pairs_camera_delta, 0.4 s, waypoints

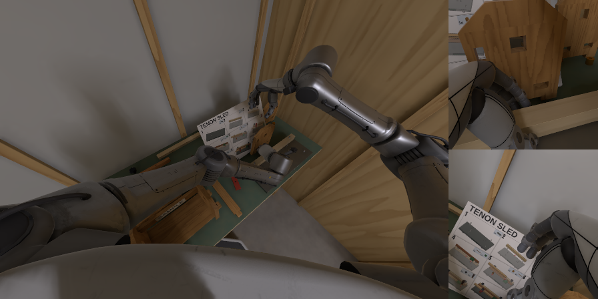R 139 -154 586, -11 60 79, -62 -66 42, 55, tips 13 15 134, 25 87 135, 6 87 136, -12 87 131. L 261 18 870, 37 20 91, 65 65 -41, 37, tips 14 -23 134, 25 -76 135, 7 -77 135, -11 -77 131. Base. Head 6 53. Camera 1581, 0 -59 -80

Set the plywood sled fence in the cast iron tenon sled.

R: position x=+0 y=+0 z=+0 rotation rx=+0.0 ry=+0.1 rz=-0.1 grip=+1 thumb thumb_x=+0 thumb_y=+0 thumb_z=+0 index index_x=+0 index_y=+0 index_z=+0 middle middle_x=+0 middle_y=+0 middle_z=+0 ring ring_x=+0 ring_y=+0 ring_z=+0 | L: position x=+1 y=-9 z=-15 grip=-3 thumb thumb_x=+0 thumb_y=-2 thumb_z=+0 index index_x=+0 index_y=+0 index_z=+0 middle middle_x=+0 middle_y=+0 middle_z=+0 ring ring_x=+0 ring_y=-1 ring_z=+0 | base forward=+0 left=+0 turn_left=+0.0
